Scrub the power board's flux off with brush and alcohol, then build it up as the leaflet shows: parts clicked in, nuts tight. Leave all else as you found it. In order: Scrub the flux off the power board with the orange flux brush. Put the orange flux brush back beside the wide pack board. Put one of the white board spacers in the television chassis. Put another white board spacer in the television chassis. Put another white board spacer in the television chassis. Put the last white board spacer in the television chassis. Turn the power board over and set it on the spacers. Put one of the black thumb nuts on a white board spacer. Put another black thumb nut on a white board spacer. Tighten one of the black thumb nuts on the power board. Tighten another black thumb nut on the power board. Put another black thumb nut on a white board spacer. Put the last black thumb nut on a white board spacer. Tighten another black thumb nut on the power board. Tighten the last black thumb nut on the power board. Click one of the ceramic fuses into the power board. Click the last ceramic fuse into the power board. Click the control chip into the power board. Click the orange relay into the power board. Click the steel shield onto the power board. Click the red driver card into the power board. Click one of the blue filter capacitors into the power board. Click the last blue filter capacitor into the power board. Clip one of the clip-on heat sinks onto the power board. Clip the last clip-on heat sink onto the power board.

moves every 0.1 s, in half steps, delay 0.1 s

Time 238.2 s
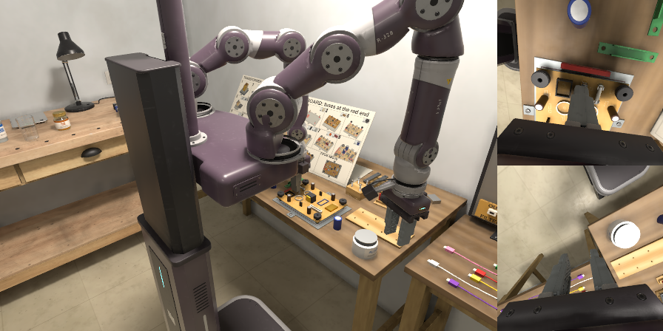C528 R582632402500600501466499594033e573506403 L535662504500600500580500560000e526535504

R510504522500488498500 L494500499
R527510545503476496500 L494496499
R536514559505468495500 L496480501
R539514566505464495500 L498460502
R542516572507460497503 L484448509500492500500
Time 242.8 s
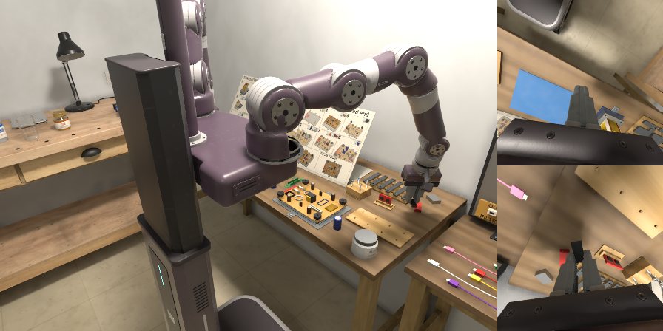C528 R622649472504597522401501515014e584534446 L453632568500600500418500557000e452510545

R411490523500534500500
R420496518500530500500
R426498515500530502500
R424500515500528502500
R423500513500528500500
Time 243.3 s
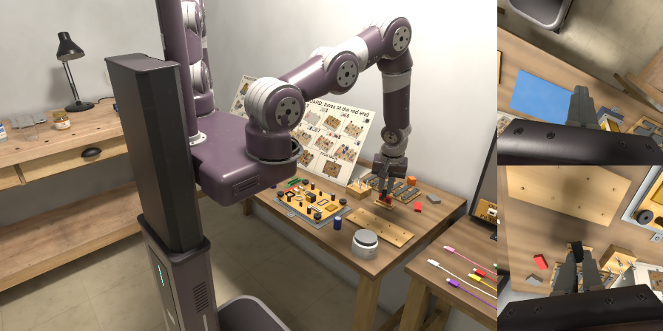C528 R600647478510598520410500544014e576525457 L453632568500600500418500558000e452510545

R416500514500530498500
R402500517498534498500
R393500518498536498500
R397500518500534500500
R405504520500530502500
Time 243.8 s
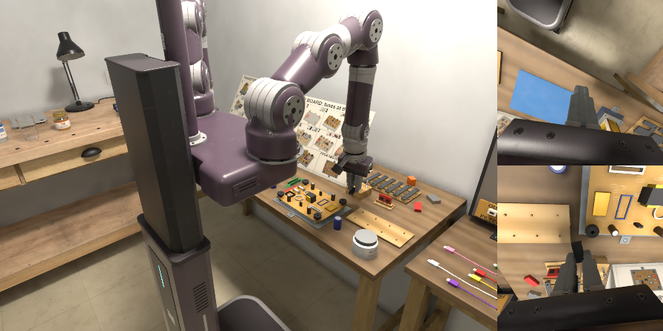C528 R572648484516598515429501570014e561523472 L453632568500600500418500557000e452510545

R409510518500528502500
R433524512502520500500
R469540505502510500500
R492534501e440540414
R500514498e369556288 Le500500498
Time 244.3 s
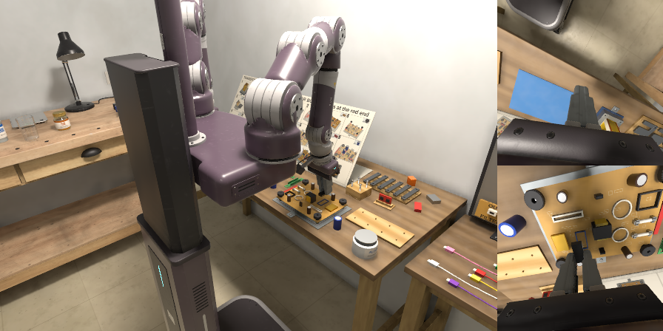C528 R558655487518598512440501580014e549530481 L453632568500600500418500558000e452510544

hold
Re400540340
Re423540375
Re431538384
Re429538384
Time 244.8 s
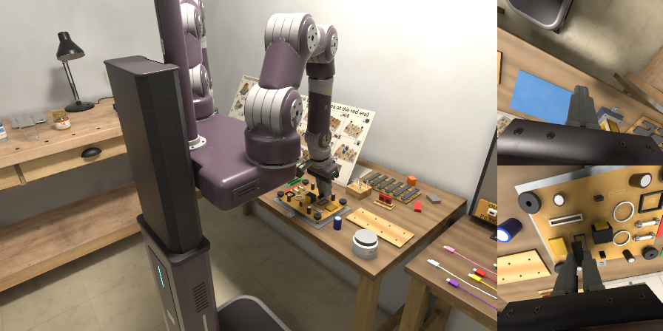C528 R558655488518598513440500580014e543531471 L452632568500600500418500557000e452510545

Re429538384
Re429538384
hold
R503498494
hold
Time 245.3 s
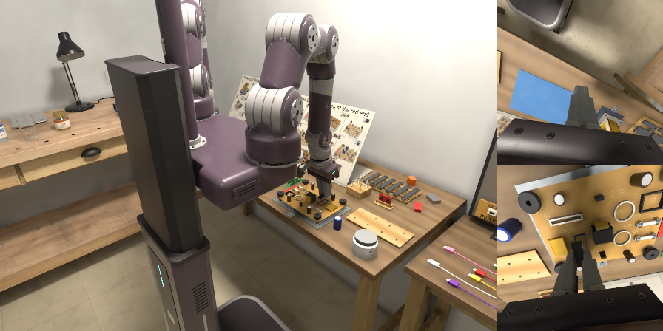C528 R558655487517598513440500580014e543531470 L453632568500600500418500558000e452510545

hold
R500500498
Re427538384
Re427538384
Re427538384
Re427538384
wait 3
R500498500
R499498506
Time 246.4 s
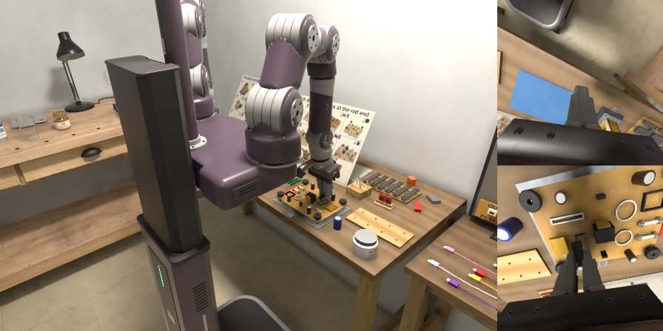C528 R558655488517598513440500580014e543531471 L453632568500600500418500558000e452510545

R499498508500498502500
R501500508
R501504504
R500510498
R499510496
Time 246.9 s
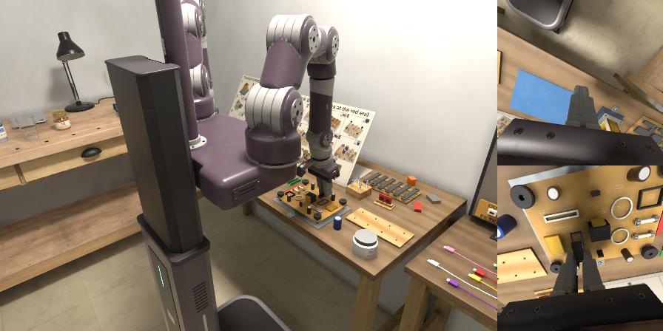C528 R558657489516598513439500579014e543532472 L453632568500600500418500558000e452510545

R498510498
R500510498
R501510496
R499508496
R498508498
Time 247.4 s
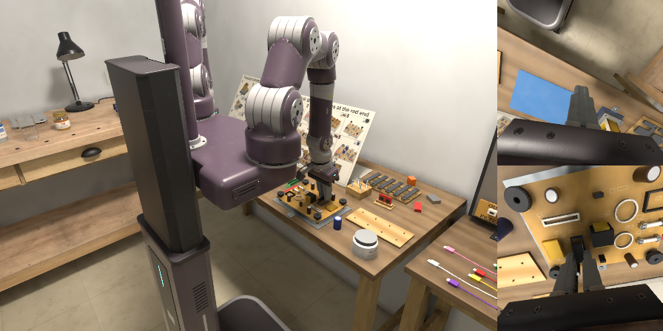C528 R558660489516598513439500579014e544535472 L453632568500600500418500558000e452510545

R500510498
R500510498
R498510498
R498510498
R499514496
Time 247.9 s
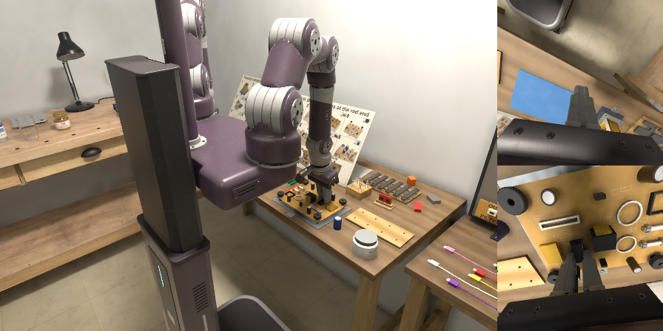C528 R558662489517598513439500579014e544537473 L453632568500600500418500558000e452510545

R501518496
R499520496
R500500498500500500500
hold
hold
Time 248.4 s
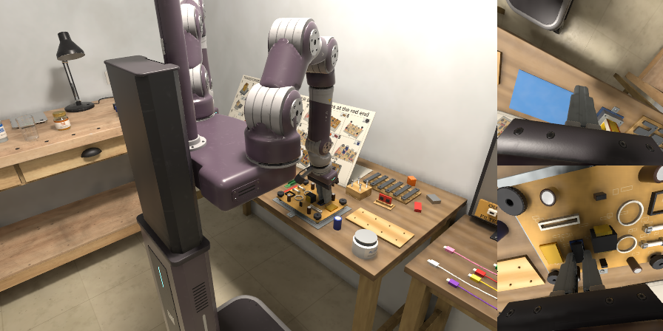C528 R559662489517598513439500580014e544537473 L453633568500600500418500558000e452510545

hold
hold
hold
R498500498500500502510
hold
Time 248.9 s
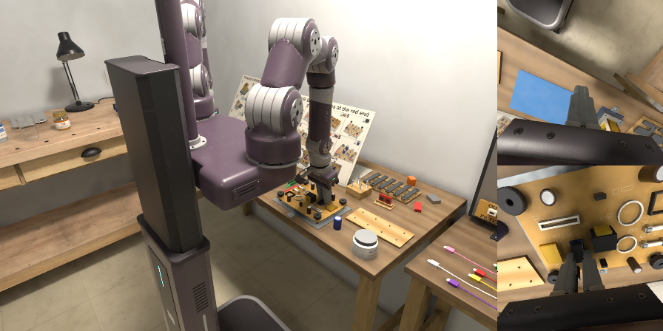C528 R558662489517598513439500580024e544537473 L453632568500600500418500558000e452510545

hold
hold
R501490496
R499466496
R492446486
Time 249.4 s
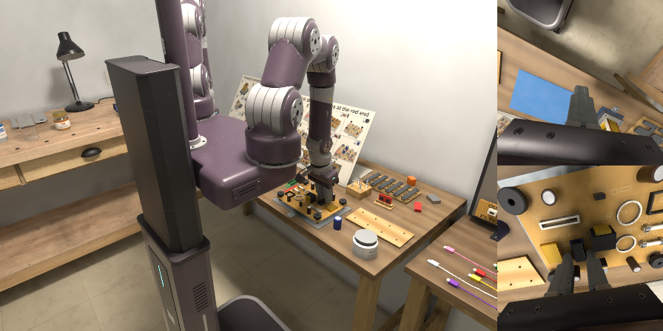C528 R558659489516598513439499580024e543534472 L453632568500600500418500558000e452510545

R473444459
R455456433
R455470433
R464482449
R481494472
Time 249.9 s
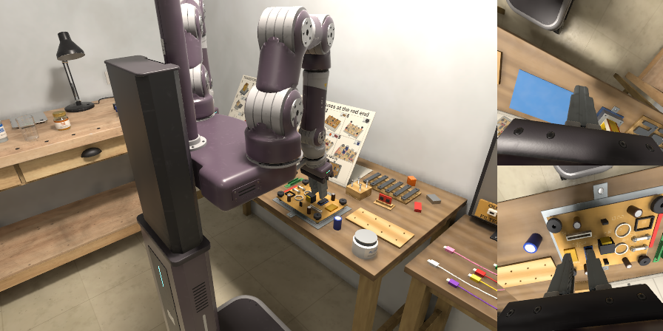C528 R549648476517598514439499579024e538523464 L452632568500600500418500557000e452510545

hold
hold
hold
R501498496
hold
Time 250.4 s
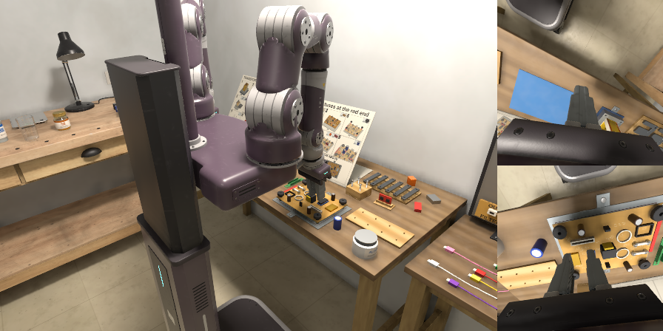C528 R548648475517598513439500580024e538523464 L453632568500600500418500558000e452510545

B504500500
B516499500
B530498500
B543497500
B551497500
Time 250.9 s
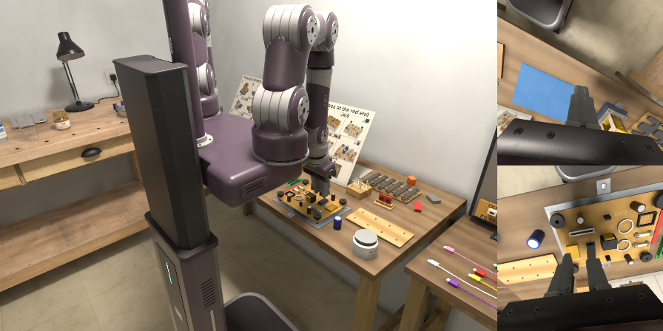C528 R560648483517598513439500580024e548523471 L465632576500600500418500558000e462510551

B554497500
B552497500
B546497500
B535498500
B521499500
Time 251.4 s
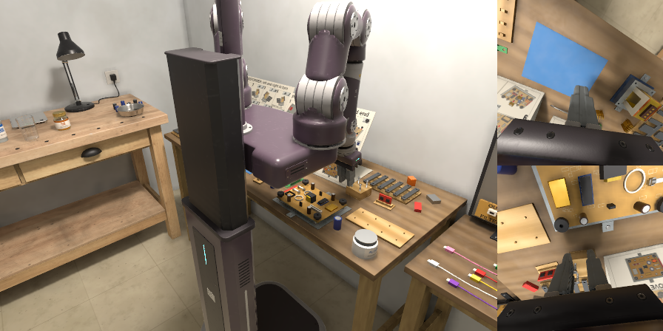C528 R580649496516598513439500580024e569523485 L484633590500600500418500558000e483510566

hold
hold
hold
hold
hold
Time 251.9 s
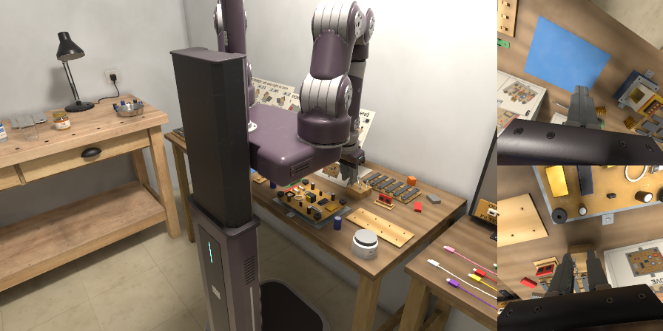C528 R581648497517598513439500580024e570523486 L485632590500600500418500557000e485510567

hold
hold
hold
R509492473500504502500 L522500481502508498510e513504484
R521488449497508504500 L547502464503518496511e529502477
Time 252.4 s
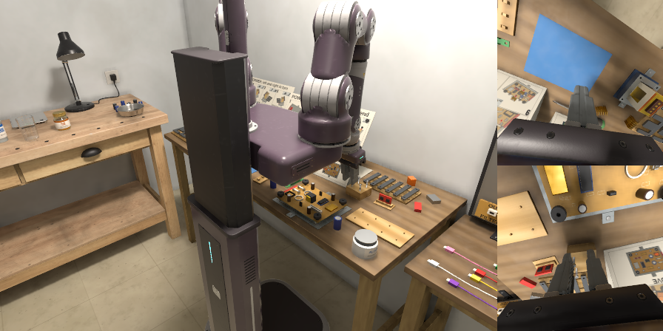C528 R582648495516598513440499580024e571523485 L487633590500600500420500560010e486510566

R534484425497510506500 L570502447503528494500
R540480412497512506500 L583504442503532492508
R543480406495514505500 L588506436503534492500
R541478404495514507500 L588506436504536491507
R541478406495512507500 L588506436504536491500
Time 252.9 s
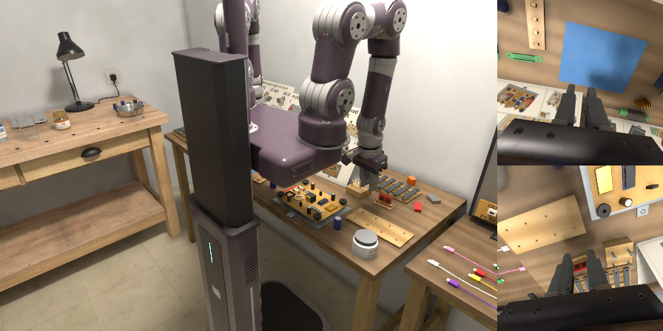C528 R593643472511599509450498586024e584517465 L509635574506600503441501580026e498511554

R541478406493512505500 L588506436504536491507
R543480406493512505500 L588504436502536490500
R545478406495512505500e510490457 L590504437502536490506e530514446
R545478406495510507500e494490462 L592506437502536490500e534514455
R545476408495508507500e488492463 L586506440502532490505e532514459
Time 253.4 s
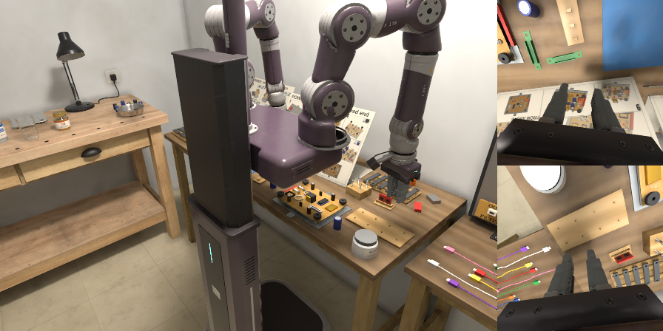C528 R604638449506600504458498591024e591512446 L533637556513599503471501596039e510515540

R545474404495508505500e500488455 L572502450502526490500e523512463
R547476397495508507500e499492447 L556502459499520492500e513512472
R545474384492508509500e501490439 L551502464499516492500e512512476
R540470379490510512500 L558502459499516492503
R527480395 L574504448499520492500
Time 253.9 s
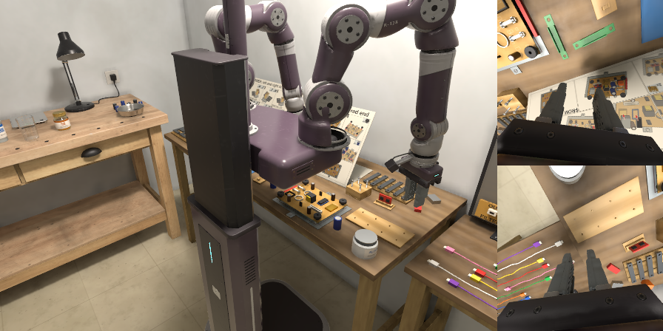C528 R612633436505600505462498592024e593509435 L550639544519598501490501599047e517518533

R513496437491504506500e585484454 L570504449501518492500
Re557496486 L537500472
Re548496494
Re543494496
Re519502497
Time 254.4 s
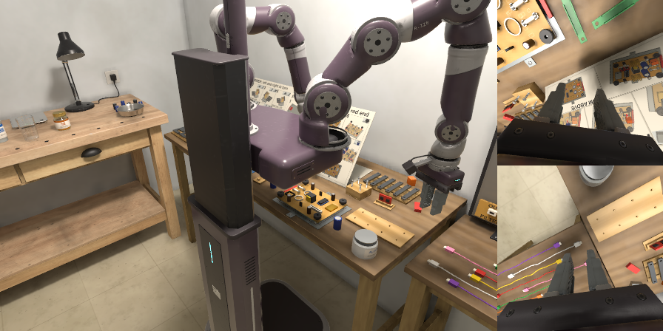C528 R614633428502600501464500593024e603507430 L559640537522597500498500600047e521519529

Re511500496
Re507500497
Re506498499
Re506498499
Re506498499
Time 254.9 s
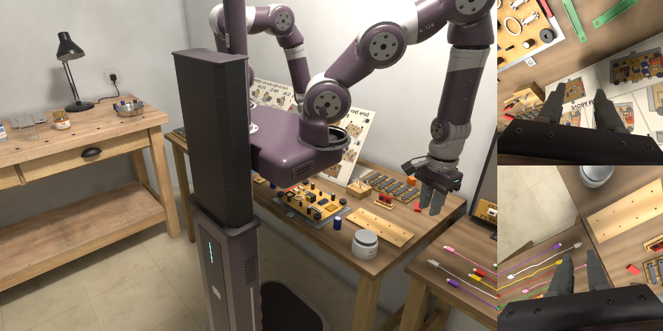C528 R614633428501600500464500593024e603507429 L559640537522597500498500600047e521520529

Re507498497
Re507498497
Re507498497 L498498502
Re507498497
Re507498497 L498498502
Re507498497
Re507498497
Re507498497
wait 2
L519502485498504498500
L542504469499508496500
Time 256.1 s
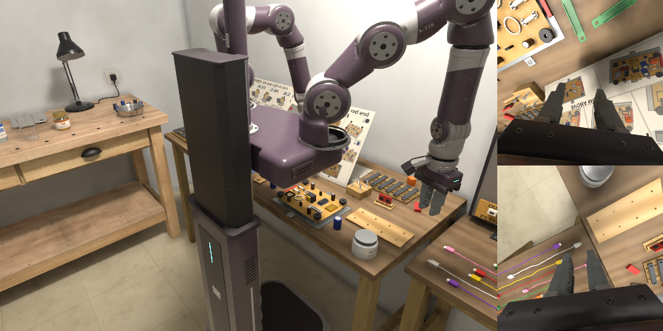C528 R614633428502600500464500593024e603507429 L560640537523597500498500600047e522520529

L561504456499512496500
L576504447499514494500
L583506442499516492500
L584506440500516490500
L584504440498514489500
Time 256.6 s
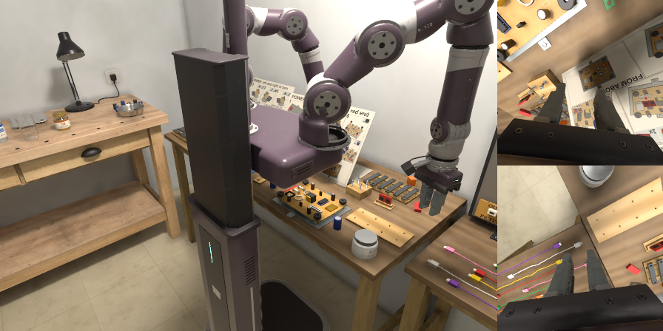C528 R614633428502600500464500593024e603507429 L579642523527596497510500599047e535524521

L582504439497512491500
L584504440497510491500
L586504440498508489500
L589504445498506489500
L589504455497502491500
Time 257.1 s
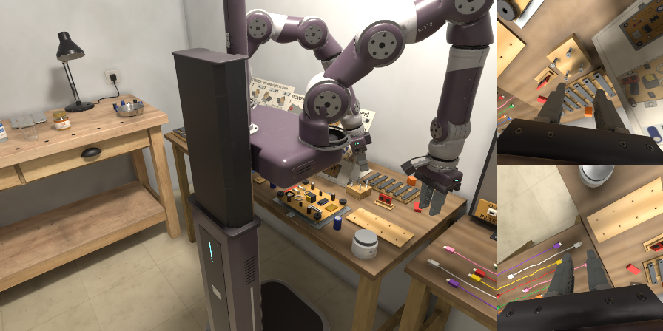C528 R614633428502600500464500593024e603507430 L604644505534594493520500598047e550530513

L585504477497498491500
L582504494500494490500
L581504510500492490500
L576504528499488492500
L576502544499484492500
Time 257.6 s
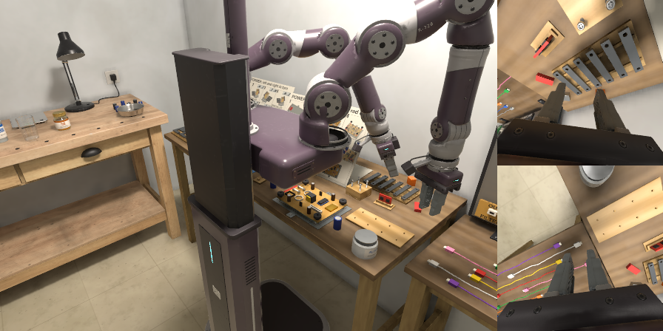C528 R614633428502600500464500593024e603507430 L624646503540591493515500599047e563537512

L577504556501480492500
L578506563502478490500
L572514562500480490500
L563524556499482492500
L536536535
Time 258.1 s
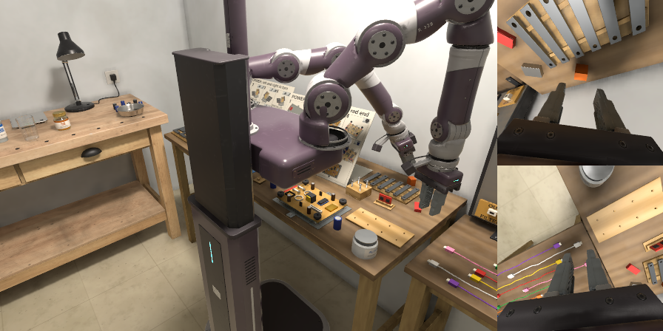C528 R614633428502600500464500593024e603507429 L645650518546589500498501600047e566556519

L510540514501496496500
L499526504
hold
hold
hold
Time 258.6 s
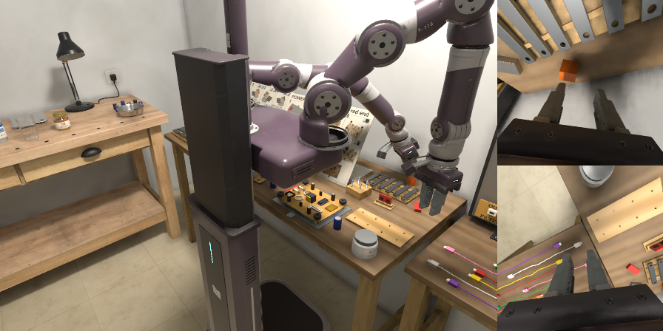C528 R614633428502600500464500593024e603507429 L649657521547588502495500600047e566564519

L487496481
L480494466
L489496470
L499502482502502498500
hold
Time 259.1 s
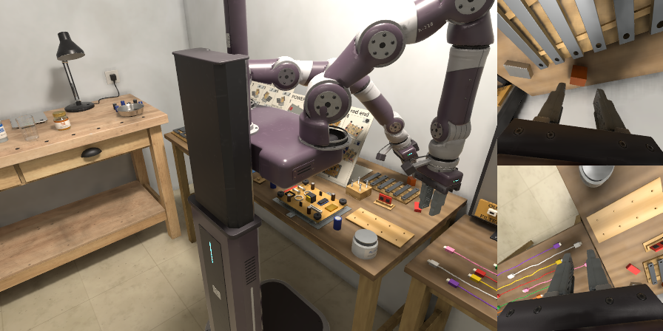C528 R614633428502600500464500593024e603507429 L647657515548588502495500600047e566562516

L500498500
L498498500
L496498499
L496500499500500500496
L498512500
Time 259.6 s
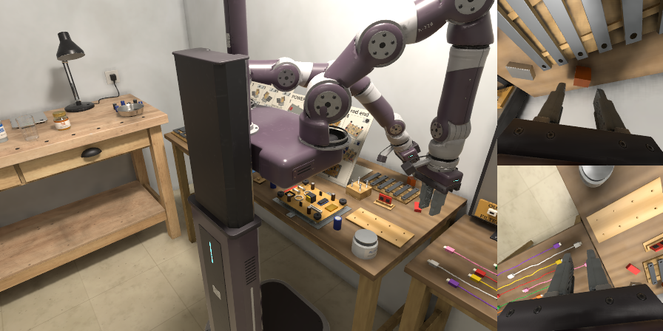C528 R614633428502600500464500593024e603507430 L647657514548587503496500600047e566562515

L498524500498500502495
L498528502
L496526501
L496514499
L498502500
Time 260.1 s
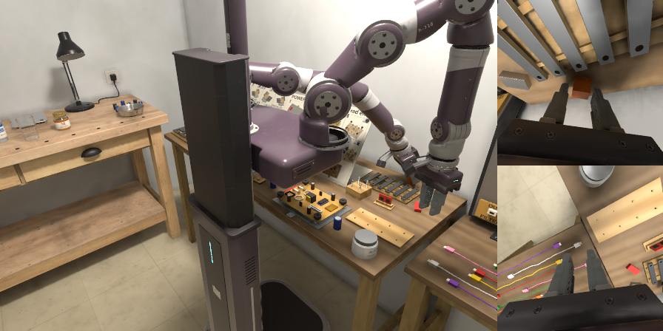C528 R614633428502600500464500593024e603507430 L647664514547588502496500600038e565570516

hold
hold
L498498500500500500462
hold
hold
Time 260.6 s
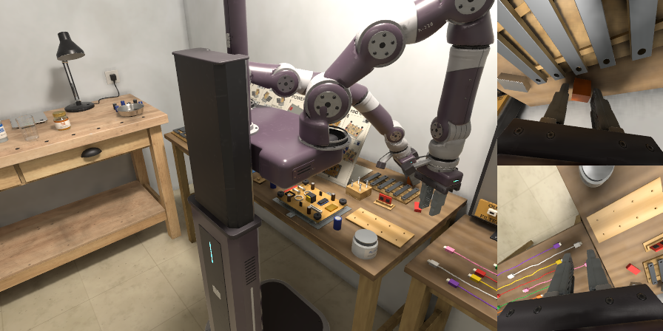C528 R614633428502600500464500593024e603507430 L647664514547588502496500600025e565571516

hold
L496492501
L496470501
L496442499
L489420494500502500500
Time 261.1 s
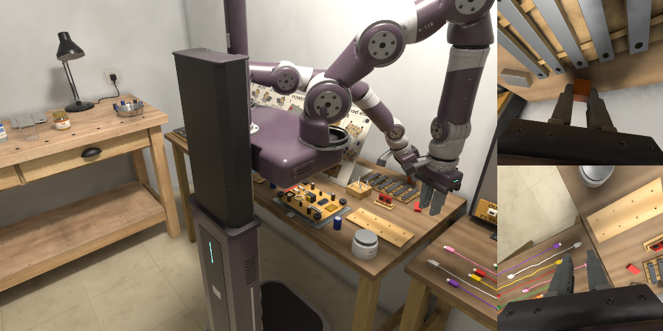C528 R614633428502600500464500593024e603507430 L647658514548588502496500600025e566563516

L478410484500506502500
L452434463501514508500
L425468442502522511500
L413490432500526510500
L406496435500526512500
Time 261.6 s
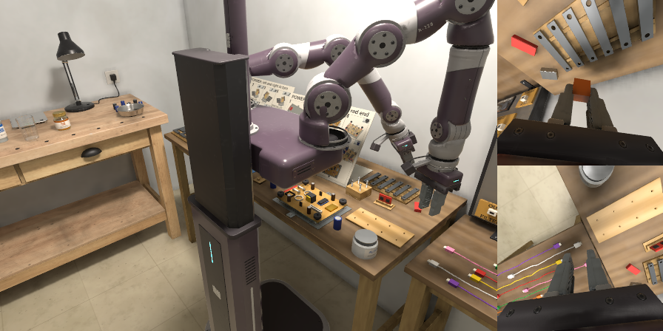C528 R614633428502600500464500593024e603507429 L633644503543590496510500599025e563539511

L405498451502522513500
L406498467500518512500
L404500491500514514500e472470499
L398500514500510512500e459476513
L396500538500504512500
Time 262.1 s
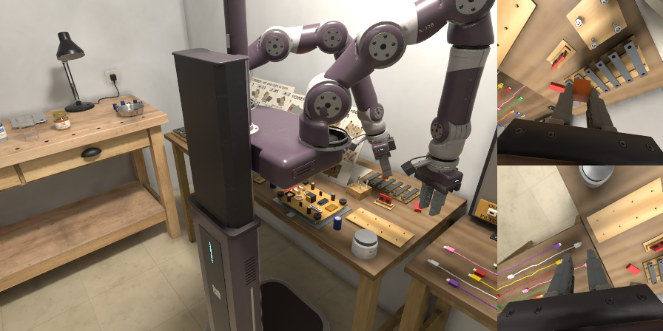C528 R614633428502600500464500593024e603507430 L608644498533594492525500597025e555529508

L398500557502498513500
L403500566502496513500
L407502569502494513500
L411502569502492511500
L411500569502490511500
